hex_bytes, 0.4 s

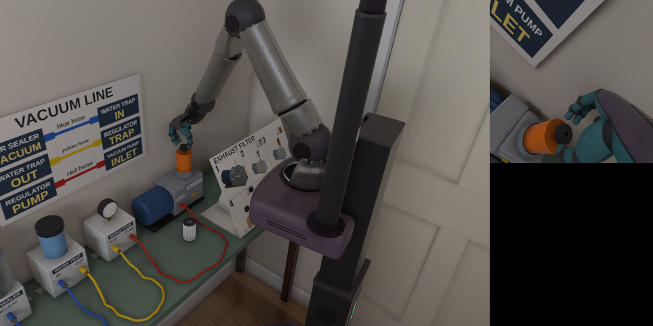R -174 759 1283, 11 98 15, -81 0 59, 39, tips 15 20 124, 24 73 126, 6 74 125, -10 40 66, -21 39 60. Base. Camera 1015, 3 54 84, 100 -6 0

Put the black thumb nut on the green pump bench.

7FF80588F7EB7FD809B5E8028348008007AE8008007C9800800800800800800800800800800
